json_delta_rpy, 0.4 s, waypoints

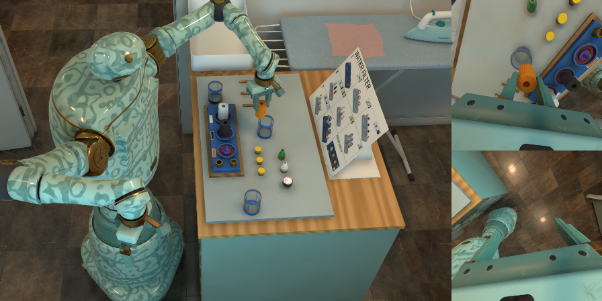R 306 -455 1232, 0 0 -100, 0 -100 0, 110. L 459 306 1042, 1 1 -100, -76 -65 -1, 35. Base. Camera 673 -1069 2427, -15 62 -77, 96 27 3

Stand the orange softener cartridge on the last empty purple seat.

{"right": {"position": {"x": 0.0, "y": -0.4, "z": 0.0}, "rotation": {"roll": 0.0, "pitch": -0.1, "yaw": 0.0}}, "left": {"position": {"x": -79.6, "y": -148.2, "z": -8.6}, "rotation": {"roll": -0.4, "pitch": 0.4, "yaw": 0.0}, "grip": 0.29}, "base": {"forward": 0.0, "left": -0.1, "turn_left": 0.0}}
